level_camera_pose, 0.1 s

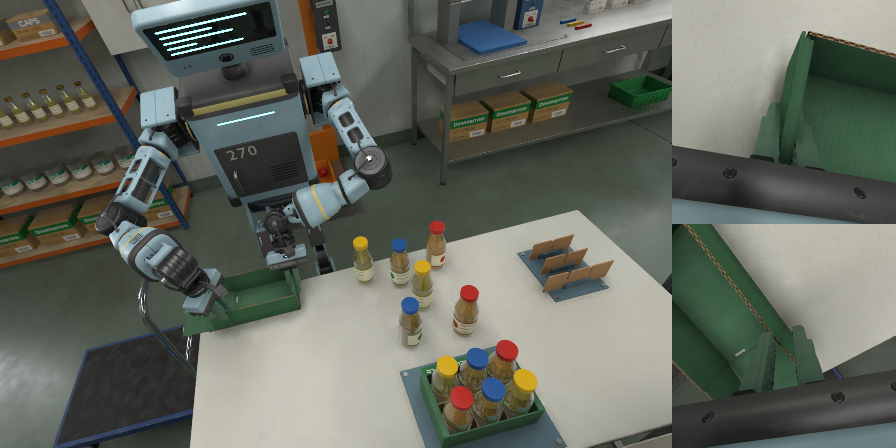R -419 779 542, 16 99 6, -21 9 -97, 19. L -249 847 649, 10 85 -51, -98 0 -19, 9. Base. Camera 878, -10 68 73, 99 15 0
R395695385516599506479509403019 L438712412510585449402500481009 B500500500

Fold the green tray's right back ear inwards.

R394695384513599505463509407015 L438713412510586450402500481000
